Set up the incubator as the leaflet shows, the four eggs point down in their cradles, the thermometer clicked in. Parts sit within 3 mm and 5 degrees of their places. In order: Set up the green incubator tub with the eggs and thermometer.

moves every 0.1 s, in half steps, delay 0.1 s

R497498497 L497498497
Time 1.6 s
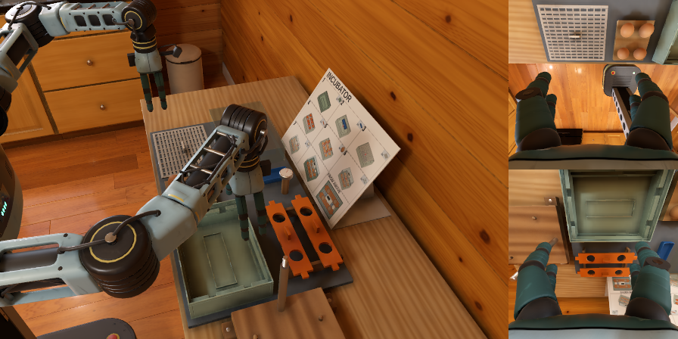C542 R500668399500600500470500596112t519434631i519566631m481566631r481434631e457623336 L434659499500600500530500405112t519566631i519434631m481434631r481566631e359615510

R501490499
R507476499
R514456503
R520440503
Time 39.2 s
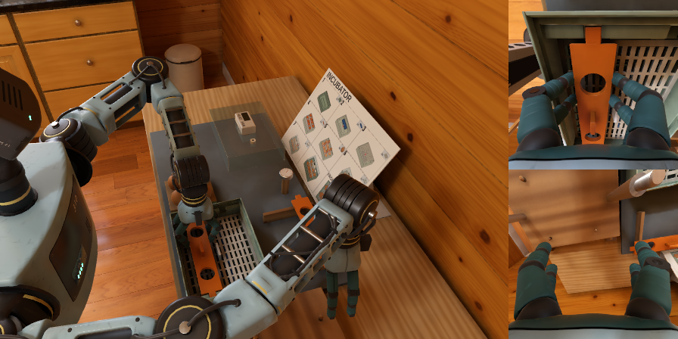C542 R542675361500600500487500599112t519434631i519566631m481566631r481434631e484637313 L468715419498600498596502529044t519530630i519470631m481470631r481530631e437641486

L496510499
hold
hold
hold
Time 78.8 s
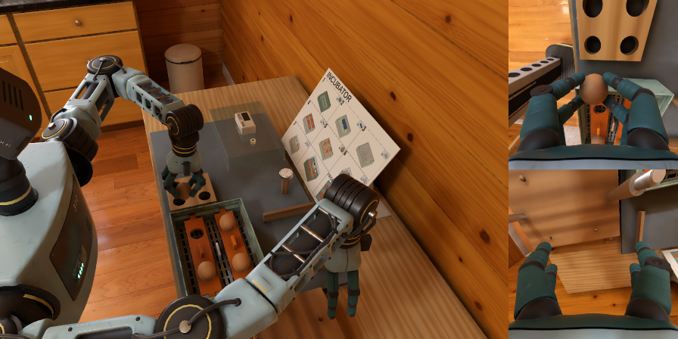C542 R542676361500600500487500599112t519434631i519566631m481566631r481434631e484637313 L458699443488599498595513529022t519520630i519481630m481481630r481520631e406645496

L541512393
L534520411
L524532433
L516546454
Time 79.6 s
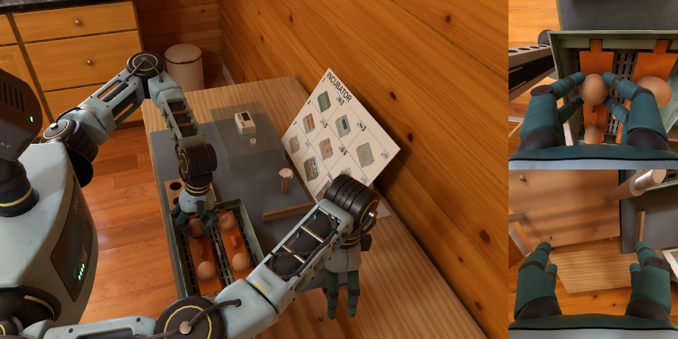C542 R542676361500600500487500599112t519434631i519566631m481566631r481434631e484638314 L467710421488599497595512529022t519520630i519481630m481481630r481520631e434638487

hold
hold
hold
L499500499
hold
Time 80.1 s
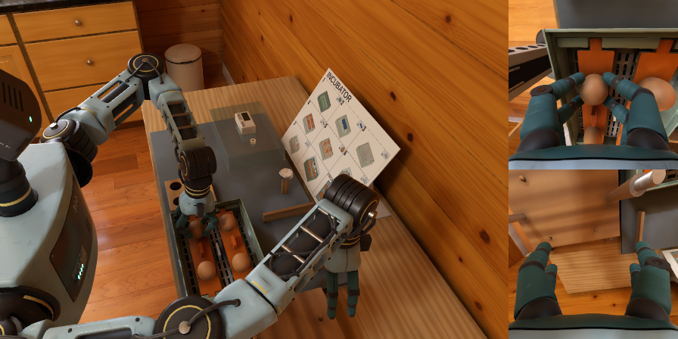C542 R542676361500600500487500599112t519434631i519566631m481566631r481434631e484638314 L467711421489599497595512529022t519520630i519481630m481481630r481520631e435639487

L499500499
L499500499
L499498499
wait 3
Li500509497m500511496r500486495
L499500499t500497499i500504499m500505498r500493498
Lt500501500i500499500m500499500r500501500
Lt500503500i500498500m500498500r500503500
Lt500504500i500496500m500496500r500504500
Lt500506500i500494500m500494500r500506500
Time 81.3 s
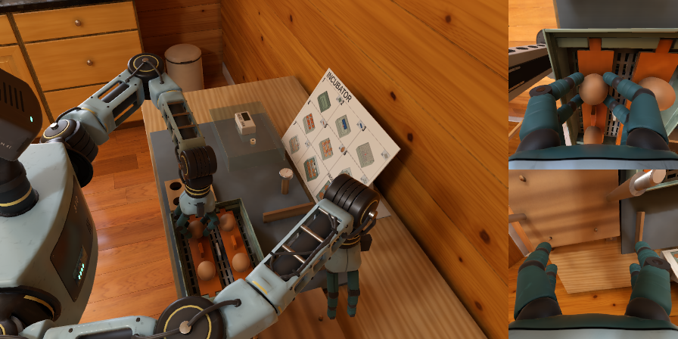C542 R542676361500600500487500599112t519434631i519566631m481566631r481434631e484638314 L467711421489599496595512529025t519521630i519480630m481479630r481522631e435639487

Lt499505501i500493501m500494501
Li500496501
hold
L497490497t500501500i500499500
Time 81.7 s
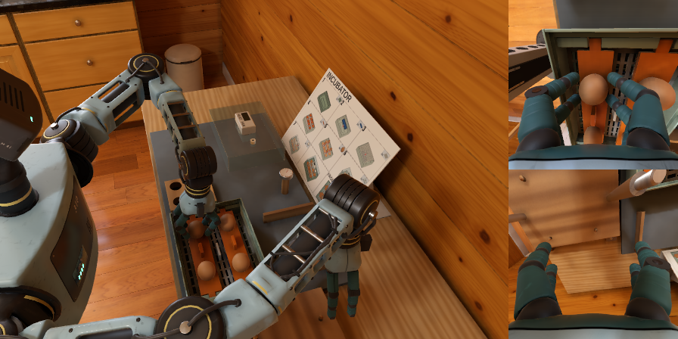C542 R542676361500600500487500599112t519434631i519566631m481566631r481434631e484638314 L467711421489599496595512529038t519527631i519473631m481473631r481527631e435639487

L497476497i500499500
L499460504
L503448517
L511444545
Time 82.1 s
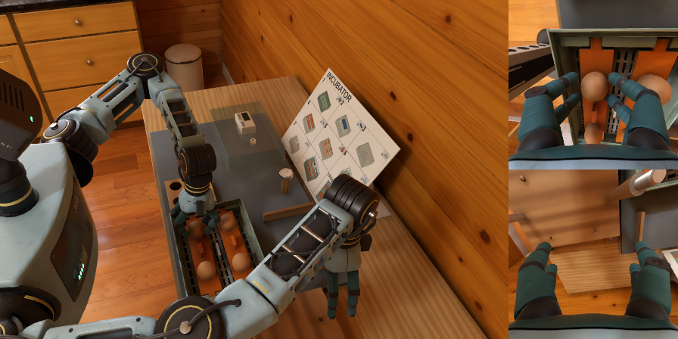C542 R542676361500600500487500599112t519434631i519566631m481566631r481434631e484638314 L467708421489599496595512529039t519528631i519472631m481472631r481528631e434638487

L517448578t500501500i500499500m500498500r500501500
L525458607t500510500i500490500m500490500r500510500
L529468625503500497500m500490500
L532476634
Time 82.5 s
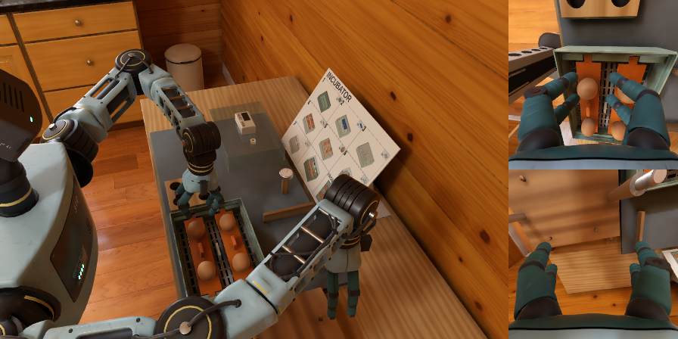C542 R542676361500600500487500599112t519434631i519566631m481566631r481434631e484638314 L470700432489599496595512529044t519531631i519470631m481470631r481530631e425638491

L533482638503500494500
L533486641504500493500
L533488641
L533490641506500494500
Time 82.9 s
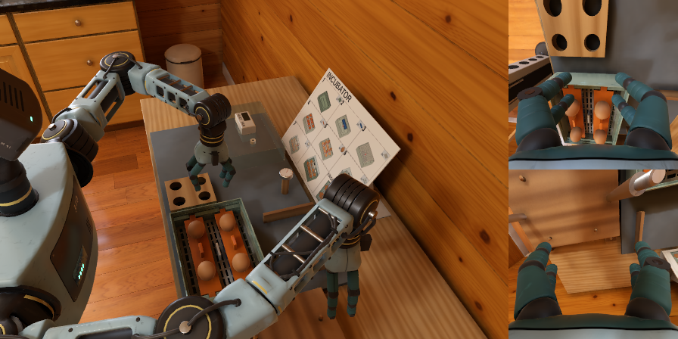C542 R542676361500600500487500599112t519434631i519566631m481566631r481434631e484638314 L476696453492600496595509529059t519538631i519463631m481463631r481537631e414642495

L533492641506500494500
L533494641
L533496641506498494500e501496499
L533496641e511490497
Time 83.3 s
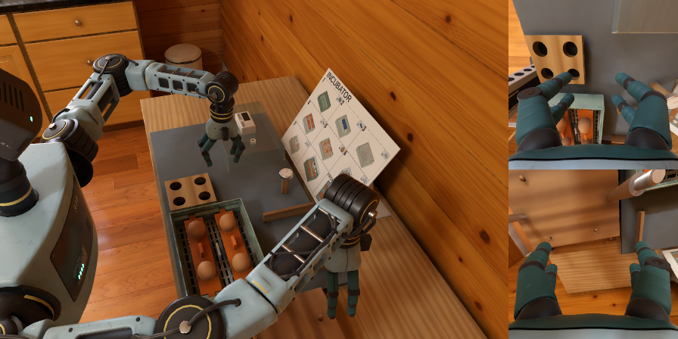C542 R542676361500600500487500599112t519434631i519566631m481566631r481434631e484638313 L482695476494600497596506529059t519538631i519462631m481462631r481537631e410644496

L533496641506500494500
L533498641504500493500
L533498641506500492500
L532502639
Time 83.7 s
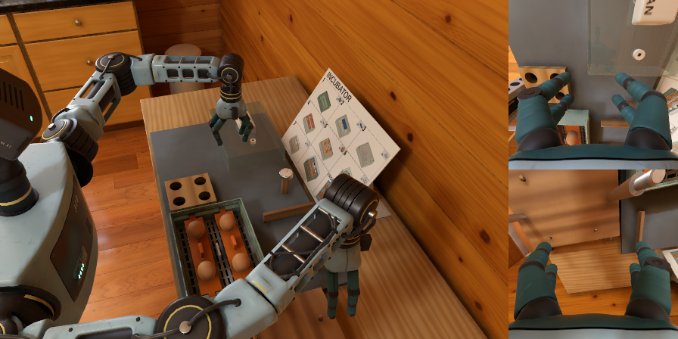C542 R542676361500600500487500599112t519434631i519566631m481566631r481434631e484638313 L487694499497600498595504529059t519538631i519462631m481462631r481538631e413642495

L532504636507500493500
L532508625
L528510609
L520516584
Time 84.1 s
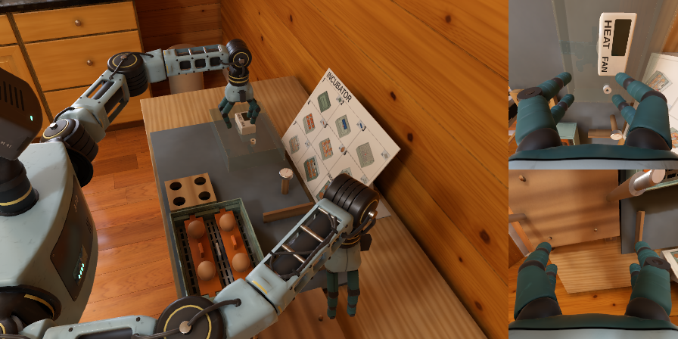C542 R542676361500600500487500599112t519434631i519566631m481566631r481434631e484638313 L493695521500600498596501530059t519538631i519462631m481462631r481538631e422641493

L513520554
L505518528
L503512511
hold
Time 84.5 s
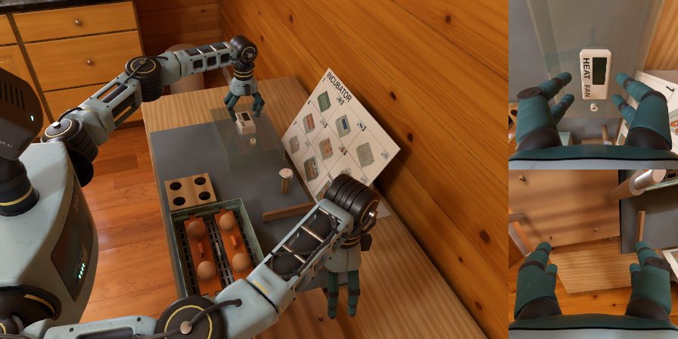C542 R542676361500600500487500599112t519434631i519566631m481566631r481434631e484638313 L496698532500600499595500530059t519538631i519462631m481462631r481538631e432642489

hold
hold
hold
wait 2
L496496496
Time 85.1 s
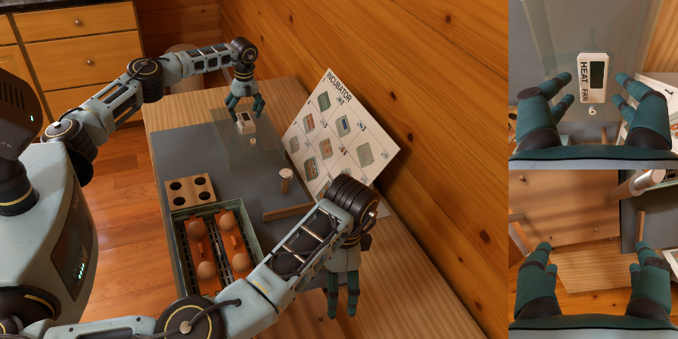C542 R542676361500600500487500599112t519434631i519566631m481566631r481434631e484638313 L496699533501600501596499530059t519538631i519462631m481462631r481538631e433643488

hold
hold
L497498494
hold
hold
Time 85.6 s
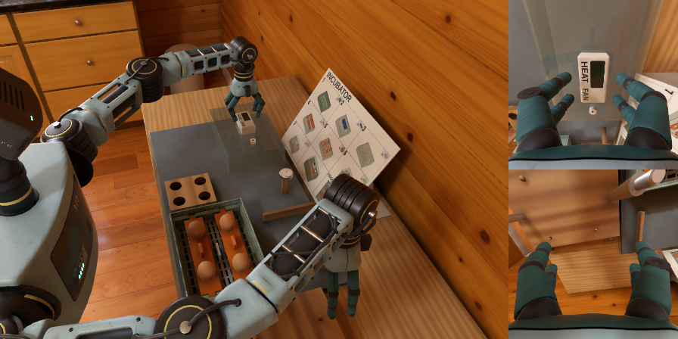C542 R542676361500600500487500599112t519434631i519566631m481566631r481434631e484638313 L496699533501600501596499530059t519538631i519462631m481462631r481538631e432643489

L497500497
L497508497
L497520497
L499532496
L499538496t500494500i500506500m500506500r500494500
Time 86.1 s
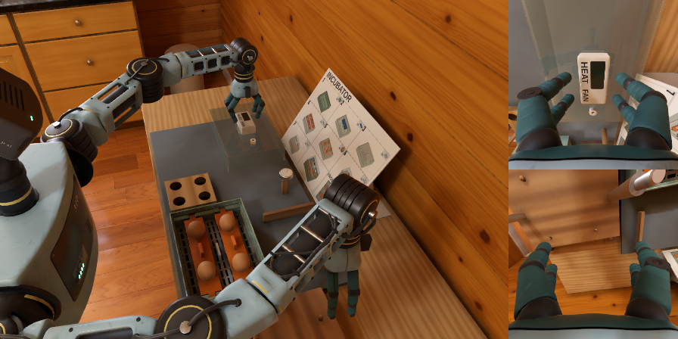C542 R542676361500600500487500599112t519434631i519566631m481566631r481434631e484638313 L496701533500600501596499530059t519538631i519462631m481462631r481538631e432643489

L496536496t500488500i500512500m500512500r500488500
L497528497t500488500i500512500m500512500r500488500
Lt500497499i500506499m500506499r500494499
Lt500490497i500517496m500517496r500483496
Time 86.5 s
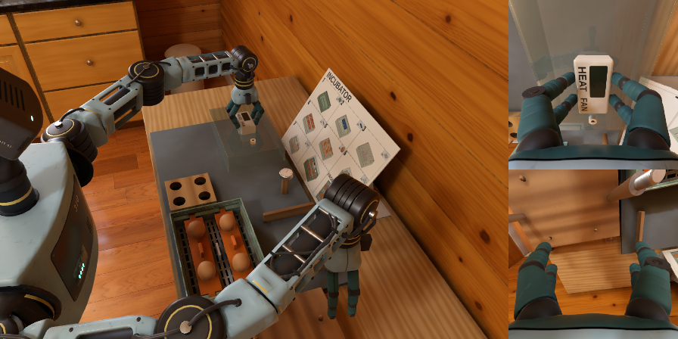C542 R542676361500600500487500599112t519434631i519566631m481566631r481434631e484638313 L496706533501600501596499530044t519530631i519470631m481470631r481530631e432645489

L497508497t500480494i500530490m500529490r500470490
Lt500476493i500534487m500534487r500465486
Lt500477493m500533487
hold
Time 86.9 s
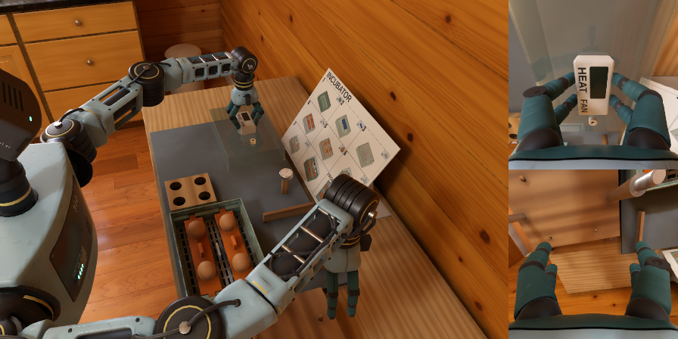C542 R542676361500600500487500599112t519434631i519566631m481566631r481434631e484638314 L496707533501600501596499530041t519529630i519471631m481471631r481529631e433646489

L497496497t500478493
L496478496
L495452486
L493418467499500499500e473462509
L488398439
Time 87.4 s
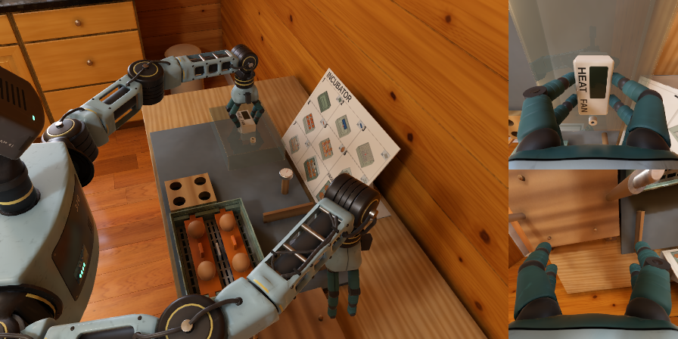C542 R542676362500600499487501599112t519434631i519566631m481566631r481434631e484638313 L496704532500600501596500530041t519529630i519471631m481471631r481529631e432645489

L486394411
L483406391
L484424377500500500500
L482440367501500499500
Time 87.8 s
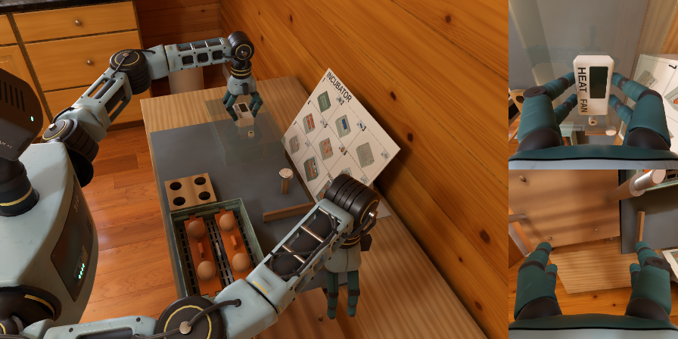C542 R542675361500600500487500599112t519434631i519566631m481566631r481434631e484638313 L495688519501600501596499530041t519529630i519471631m481471631r481529631e423639492

L480452361
L478460357501500499500
L480466355
L480472355500500500500
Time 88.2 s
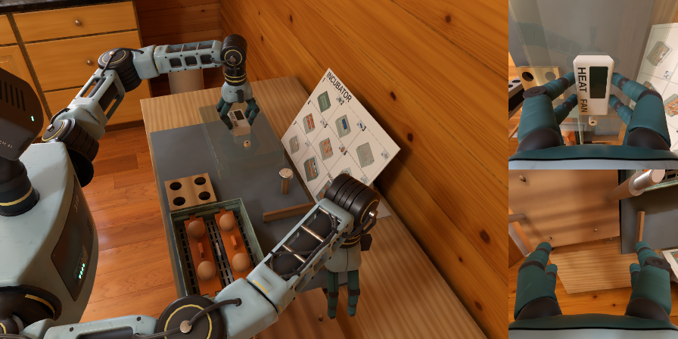C542 R542676361500600500487500599112t519434631i519566631m481566631r481434631e484638313 L492681497502600503595497530041t519529630i519471631m481471631r481529631e415639494

L481478354500500500500
L480482353e514482495
L480486353500500500500e527478491
L480488353e533472488
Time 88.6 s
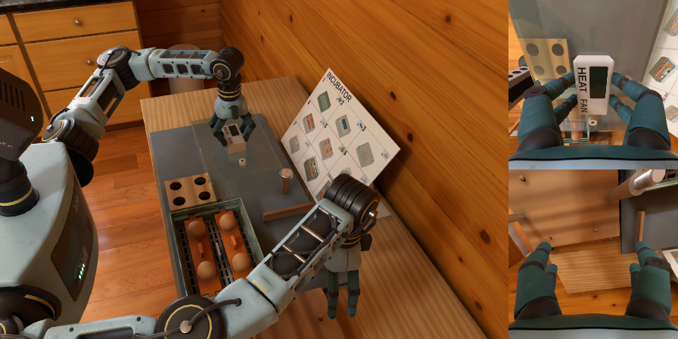C542 R542676361500600500487500599112t519434631i519566631m481566631r481434631e484638313 L489679474503600504595496530041t519529630i519471631m481471631r481529631e415638494

L480490353500500500500
L480492353500500500500
L480492353500502497500
L480494353
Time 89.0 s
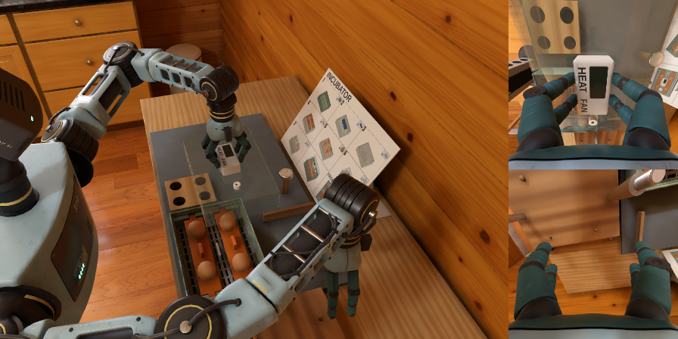C542 R542676361500600500487500599112t519434631i519566631m481566631r481434631e484638313 L486678451503600505595495530041t519529630i519471631m481471631r481529631e421634492

L480498353501502499500e574458456
L481502354e579456446
L480506355e582458438
L481514365499500499500e577468436
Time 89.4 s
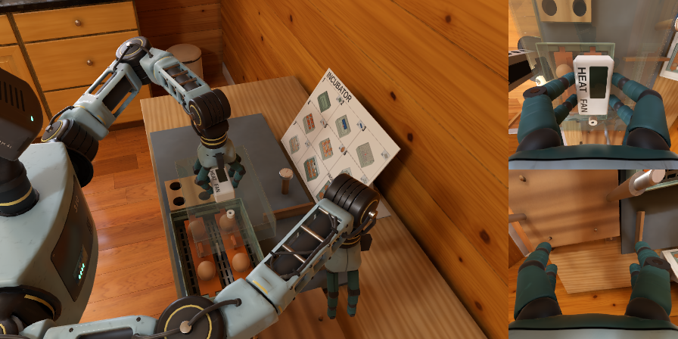C542 R542676361500600500487500599112t519434631i519566631m481566631r481434631e484638314 L484678428504600507595494529041t519529630i519471631m481471631r481529631e432627485

L484520382e570478438
L486526411e555488450
L490530443e537500467
L493526470e522504482
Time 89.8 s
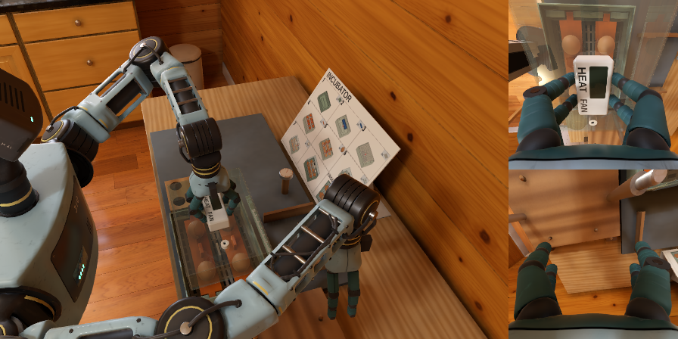C542 R542676361500600500487500599112t519434631i519566631m481566631r481434631e484638313 L481682410505600507595493529041t519529630i519471631m481471631r481529631e443623476

hold
hold
hold
hold
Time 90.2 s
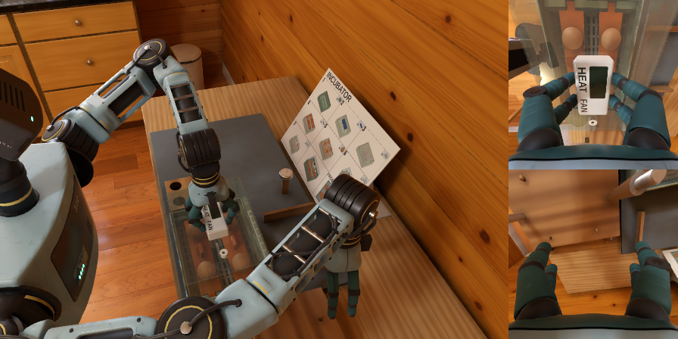C542 R542676361500600500487500599112t519434631i519566631m481566631r481434631e484638313 L481685408505600506595494529041t519529630i519471631m481471631r481529631e446623474

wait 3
L500496500
hold
hold
L497498500
hold
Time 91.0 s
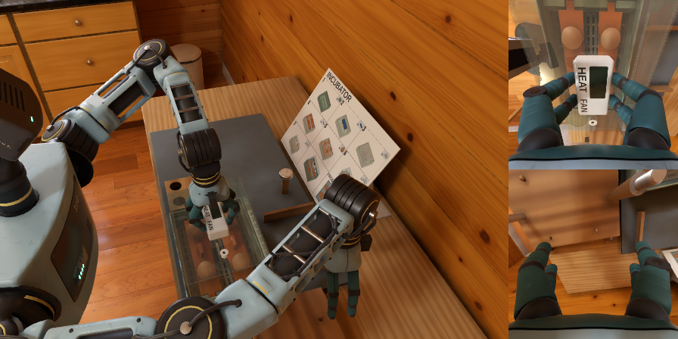C542 R542676361500600500487500599112t519434631i519566631m481566631r481434631e484638313 L481685408505600506595494529041t519529630i519471631m481471631r481529631e446623474

hold
hold
L497500497
L497502500
L497506500
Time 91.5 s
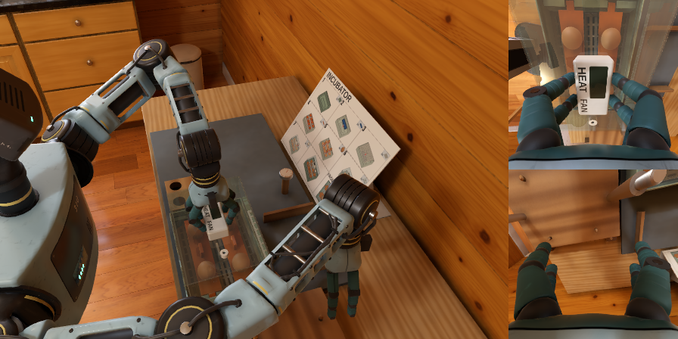C542 R542676361500600500487500599112t519434631i519566631m481566631r481434631e484638313 L481686408505600506595494529041t519529630i519471631m481471631r481529631e446623474

L497508500501500501500
L497508500
L497508500
L496506496
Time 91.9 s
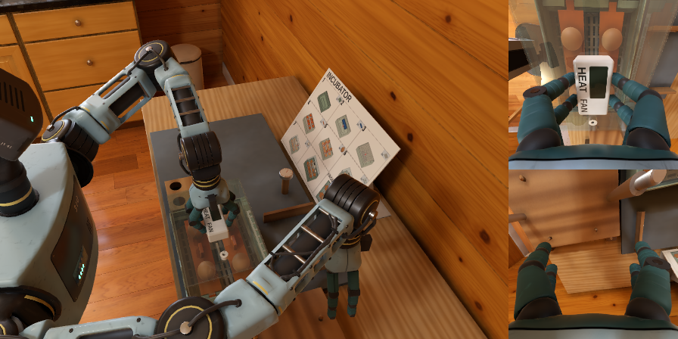C542 R542676361500600500487500599112t519434631i519566631m481566631r481434631e484638313 L481687408504600506595494529041t519529630i519471631m481471631r481529631e446624474

L494502494
L494500491
L494500491
L497502494499500501500
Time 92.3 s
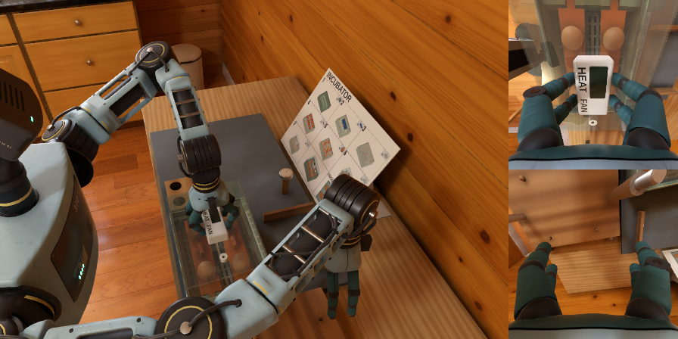C542 R542676361500600500487500599112t519434631i519566631m481566631r481434631e484638313 L481689408504600506596494529041t519529630i519471631m481471631r481529631e447624473

L499506499496500501500
L500508503494500503500
L500508503493500504500
L500508503
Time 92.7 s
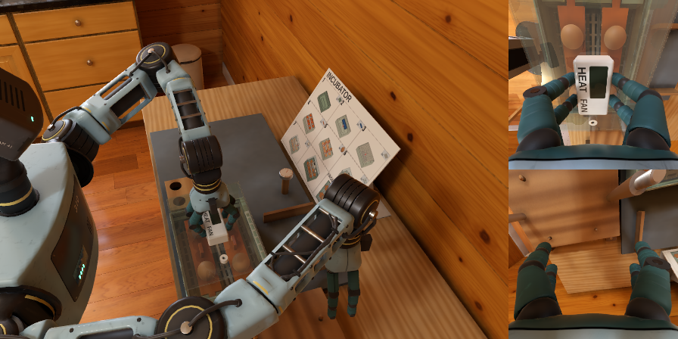C542 R542676361500600500487500599112t519434631i519566631m481566631r481434631e484638313 L481690408503600504596496529041t519529630i519471631m481471631r481529631e447625474

L500506503496500504500
L500506503
L500504503497500503500
hold
